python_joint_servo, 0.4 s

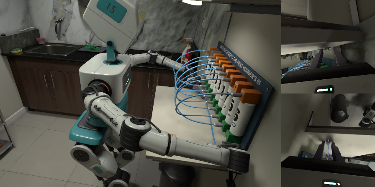R joints 100 48 -113 52 -24 77 -89, 601 -280 19, 13 76 -64, -98 18 0, 29. L joints 86 55 -100 70 -13 46 -89, 641 216 18, 43 -83 -35, 89 46 0, 44. Torso joints 266. Base. Camera 326 -859 582, -10 87 -48, 99 14 4
right.servo_j([1.742, 0.843, -1.970, 0.899, -0.425, 1.337, -1.550])
right.gripper.move(0.029)
left.servo_j([1.507, 0.968, -1.749, 1.224, -0.225, 0.807, -1.554])
left.gripper.move(0.044)
torso.move(0.266)
base.move(0.000, 0.000, 0.000)

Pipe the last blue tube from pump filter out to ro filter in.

right.servo_j([1.742, 0.843, -1.969, 0.900, -0.426, 1.337, -1.549])
right.gripper.move(0.016)
left.servo_j([1.500, 0.970, -1.743, 1.226, -0.219, 0.805, -1.564])
left.gripper.move(0.016)
